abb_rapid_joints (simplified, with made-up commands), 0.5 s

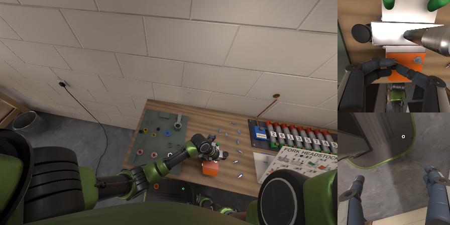R joints 21 -15 32 -3 -51 -1, 32 -207 538, 8 -3 -100, 95 -29 9, 126, tips 0 -75 146, 12 74 147, -12 74 147. L joints -56 7 92 32 -68 131, 304 -215 902, -1 -6 -100, -19 -98 6, 6, tips 0 13 129, 12 -10 131, -12 -10 131. Torso joints 734. Base. Camera 100 4 1726, 53 4 -84, 8 -100 0
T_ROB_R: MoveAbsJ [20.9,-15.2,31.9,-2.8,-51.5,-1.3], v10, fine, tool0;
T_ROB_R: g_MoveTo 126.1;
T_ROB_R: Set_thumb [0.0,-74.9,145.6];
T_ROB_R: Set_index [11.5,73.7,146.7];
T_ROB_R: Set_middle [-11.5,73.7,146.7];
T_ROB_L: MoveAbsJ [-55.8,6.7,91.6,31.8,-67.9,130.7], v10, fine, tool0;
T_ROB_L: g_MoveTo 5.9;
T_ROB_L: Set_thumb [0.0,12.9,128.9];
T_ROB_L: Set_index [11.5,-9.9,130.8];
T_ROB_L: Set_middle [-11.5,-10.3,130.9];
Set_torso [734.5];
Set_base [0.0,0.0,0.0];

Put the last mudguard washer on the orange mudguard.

T_ROB_R: MoveAbsJ [20.7,-15.2,31.9,-2.7,-51.5,-1.3], v10, fine, tool0;
T_ROB_R: Set_thumb [0.0,-74.8,145.6];
T_ROB_L: MoveAbsJ [-55.7,6.6,90.8,32.2,-67.1,130.0], v20, fine, tool0;
T_ROB_L: g_MoveTo 0.4;
T_ROB_L: Set_thumb [0.0,7.0,125.9];
T_ROB_L: Set_index [11.5,-6.0,128.7];
T_ROB_L: Set_middle [-11.5,-6.5,128.9];
